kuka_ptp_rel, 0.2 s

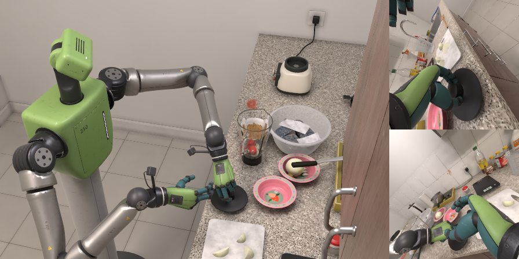R joints 31 31 -33 124 38 -48 94, 527 -4 221, 14 96 -26, 99 -15 -1, 55, tips 15 12 124, 23 82 126, 6 82 125, -10 40 66, -22 39 60. L joints 74 50 -87 106 66 -42 -15, 570 137 37, 35 11 -93, -34 94 -2, 35, tips 15 -19 124, 23 -68 125, 6 -70 125, -10 -40 60, -21 -40 54. Camera 998 -985 1388, -34 68 -65, 90 43 -2

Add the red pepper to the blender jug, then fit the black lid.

R: GRIP(55.4)
L: PTP_REL {A1 0.07, A2 0.11, A3 0.05, A4 0.24, A5 -0.03, A6 -0.13, A7 0.14}
L: GRIP(20.4)
L: SET_ring({ring_x 0.1, ring_y -0.8, ring_z -1.3})
L: SET_little({little_x -0.3, little_y -0.8, little_z -1.0})
